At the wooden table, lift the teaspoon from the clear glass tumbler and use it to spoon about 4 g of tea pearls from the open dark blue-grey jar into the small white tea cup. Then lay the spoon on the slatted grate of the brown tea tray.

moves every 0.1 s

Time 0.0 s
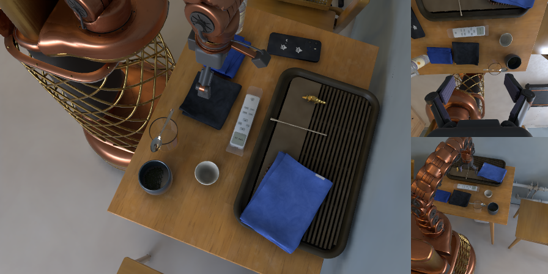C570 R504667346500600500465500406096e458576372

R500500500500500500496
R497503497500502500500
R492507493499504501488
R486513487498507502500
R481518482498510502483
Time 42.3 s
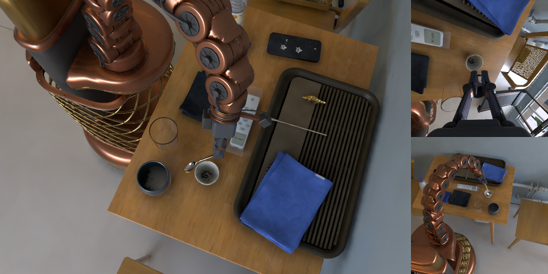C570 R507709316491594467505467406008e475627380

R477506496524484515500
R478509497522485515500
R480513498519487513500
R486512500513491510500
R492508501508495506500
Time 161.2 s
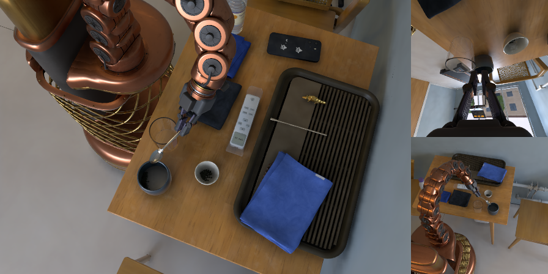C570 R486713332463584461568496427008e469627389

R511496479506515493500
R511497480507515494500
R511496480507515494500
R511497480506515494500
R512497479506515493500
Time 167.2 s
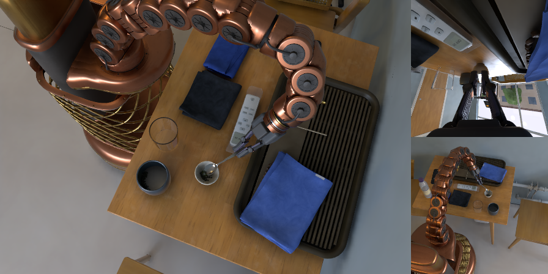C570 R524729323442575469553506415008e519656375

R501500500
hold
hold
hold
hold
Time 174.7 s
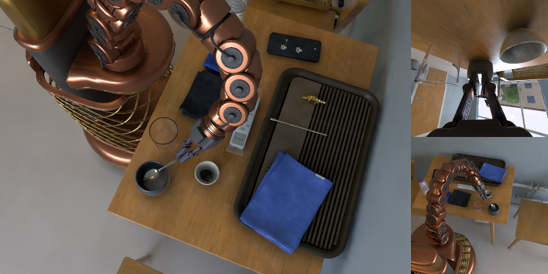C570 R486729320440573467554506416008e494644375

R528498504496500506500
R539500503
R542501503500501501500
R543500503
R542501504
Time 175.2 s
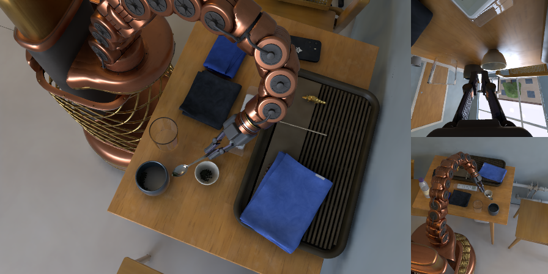C570 R507728322437570466553506415008e510652377

R541501503500500499500
R536502502501500496500
R529502501503500494500
R520501501504500494500
R513502500503500495500
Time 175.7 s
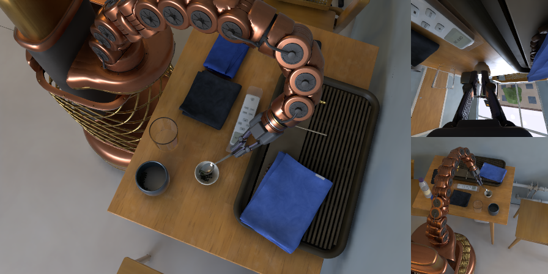C570 R523729323442575469553506415008e518656376

R507501500
R503501499501500498500
hold
hold
hold
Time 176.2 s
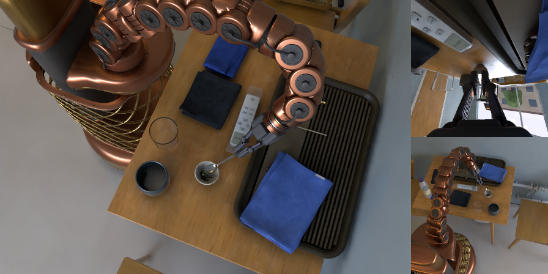C570 R524729323444577470553506416008e518656375

hold
hold
R500498500497501497500
R500497499494502492500
R500495498490504485500
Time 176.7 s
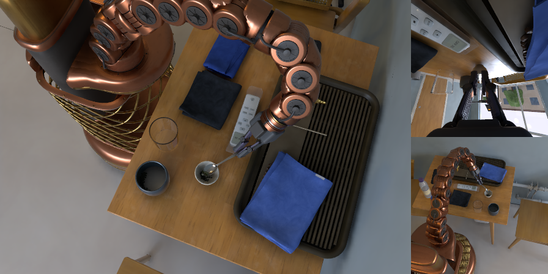C570 R524729323449579466551496414008e516654376

R501493496486506479500
R500490497484507476500
R500490496483507474500
R498488497482510474500
R494487498483513474500
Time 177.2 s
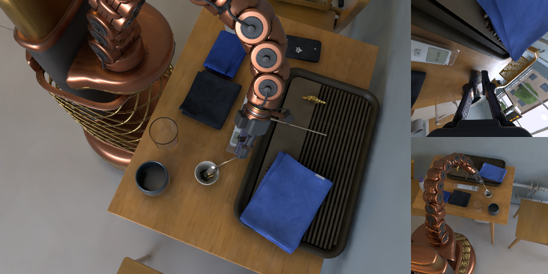C570 R524724321480582446525451416008e501642388

R494487499484513475500
R493488499484513475500
R492489499485515476500
R491490498486517477500
R492491498487517479500
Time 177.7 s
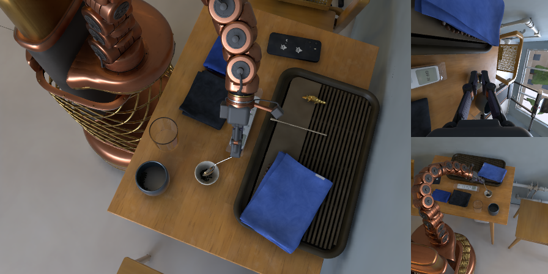C570 R520719320496571430481430431008e493643407

R494492498489515482500
R495495499493511487500
R498496499495506492500
hold
R500499500
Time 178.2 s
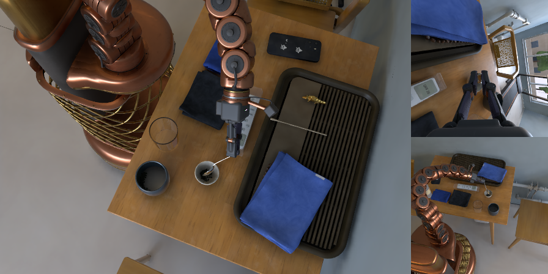C570 R518716319498562422455429445008e495648416

R499496500504498502500
R498491499508496504500
R496483496513492508500e480467470
R494479494518488511500e475463461
R487485494522486513500e472466453
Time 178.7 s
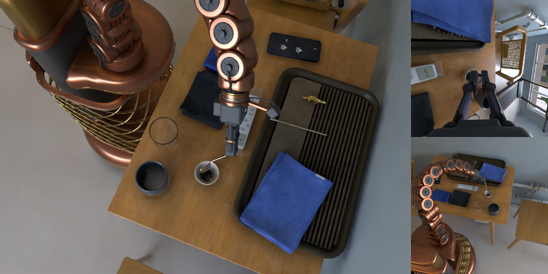C570 R516708318498578437473439425008e487636404

R482495495523485514500e472474447
R479501495524484514500e475484444
R476504495525485514500e481492444
R476505494525485515500
R476506495524485515500
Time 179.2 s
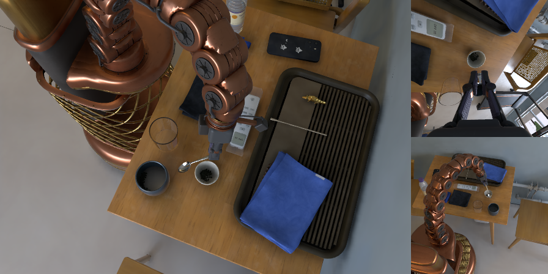C570 R505709316490595471506471404008e475627376

R477510497522486514500
R480513498519488512500
R486512499514491509500
R491509500508495506500
R496505501503497503500
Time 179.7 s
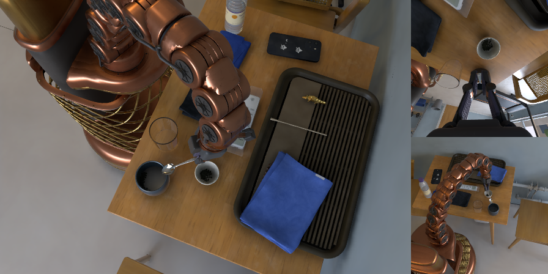C570 R496713314476597496527503404008e477633360

hold
R499500500501500501500
hold
R500501500
hold
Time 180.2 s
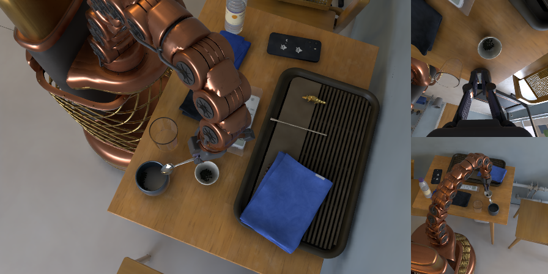C570 R496714314474597497528505404008e477633359

hold
hold
R494500498500502498500
R486501495501505495500
R477502491501509492500
R472503489502511490500
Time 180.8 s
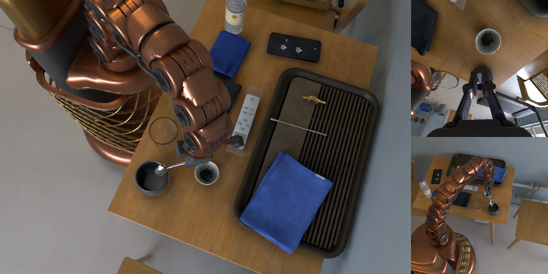C570 R489715312482598501519504402008e469633356

R472506491502509487500
R475511494501506485500
R482514498501503486500
R489515500501501488500
R495513498500500495500
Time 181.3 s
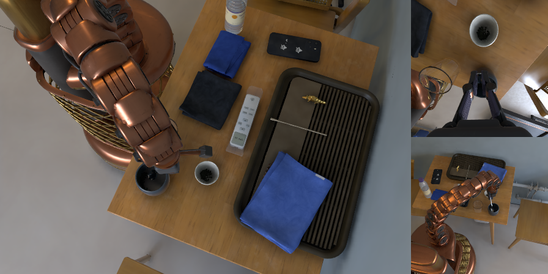C570 R479721309505600504512503401008e445634351

R498513499500500503500
R500510499500500506500
R499506499499500506500
R497503500
R495502501
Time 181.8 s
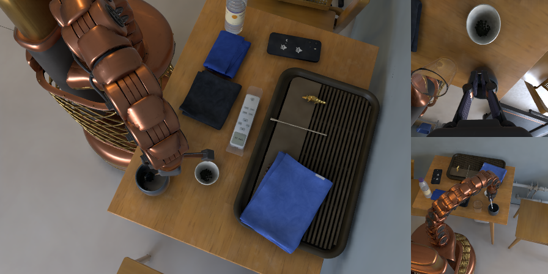C570 R478725309498600503512503401008e449635351

R494500501
R495500501
R497500501
R499500500500500501500
R502501500500500503500
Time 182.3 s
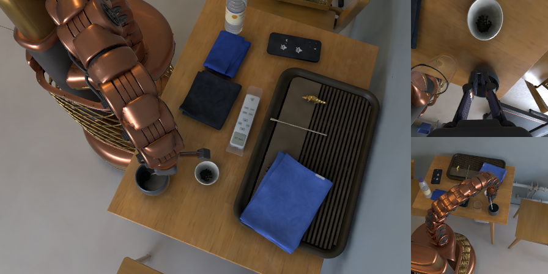C570 R476726309498600503512503401008e448635351

R504503500500500507500
R507504501500500511500
R509503501499500514500
R509503501499500516500
R510502501499500517500
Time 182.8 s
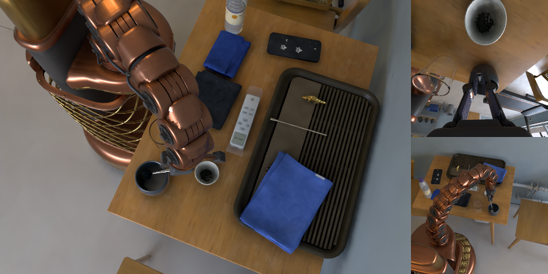C570 R480727310475597502511505401008e465637351

R510502500498500517500
R510503500498500517500
R510506500499500518500
R511504499499500517500
R511503499499500517500
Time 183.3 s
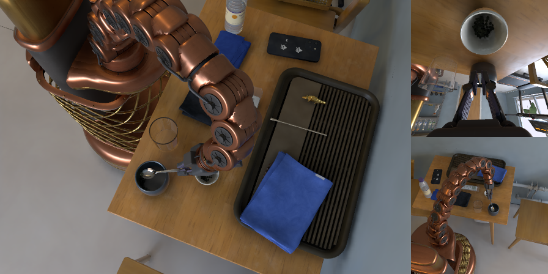C570 R486729310446584500509506401008e489646352

R510501499499499517500
R513500502499497515500
R518500506499493511500
R525499512499488506500
R532500515499485502500
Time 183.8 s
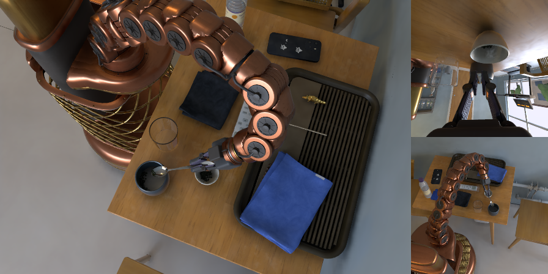C570 R496729313431572489521506402008e506656358

R536500517500484501500
R536500517500483500500
R536500517500483499500
R535500517501484499500
R533501512502488497500
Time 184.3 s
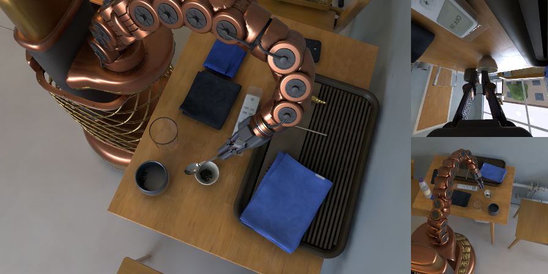C570 R515729322437572470549506413008e516656375

R530501507503493494500
R522501502503497493500
R514501500503499495500
R506501499502500497500
R503501499
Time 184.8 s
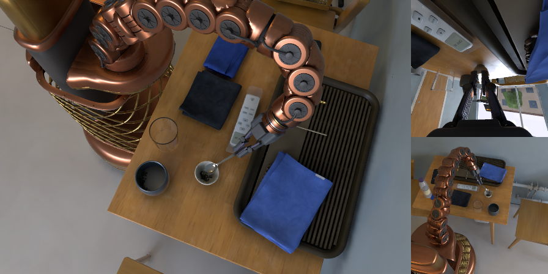C570 R524729323445578471553506416008e517656375

hold
hold
hold
R500499499498501496500
R500497499494503491500
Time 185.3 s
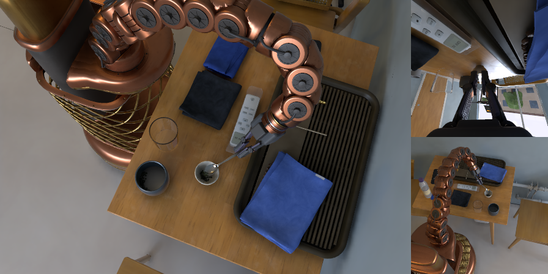C570 R524729323447579470553504415008e517655375

R499494498490505485500
R501492496486505480500
R500491496483506476500
R500490497482508474500
R497488498483510474500
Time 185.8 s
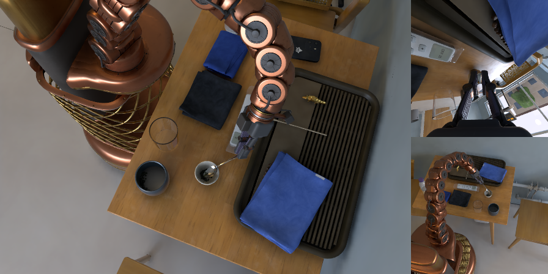C570 R524726321473584453537464414008e503644386

R496487498483512474500
R494486498483513475500
R492488499484514475500
R492488499485516476500
R493489498486517477500
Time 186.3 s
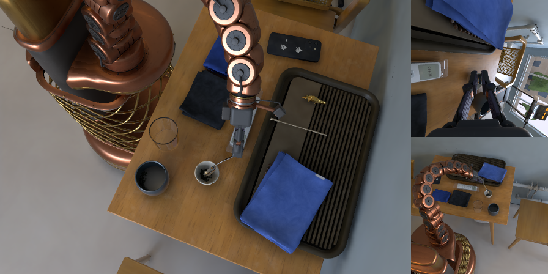C570 R520719320497572431486432428008e494642405

R493491498487516479500
R493493498489515482500
R495495498492511487500
R497496499495507492500
hold
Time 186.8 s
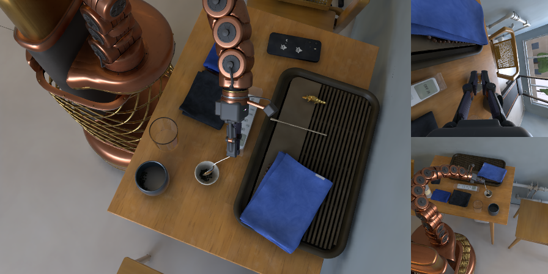C570 R518716319500562421455430445008e495650417

R500499500
R499496499503498502500
R498491498507495505500
R496484496513491508500e481466472
R494479495518488511500e475459460
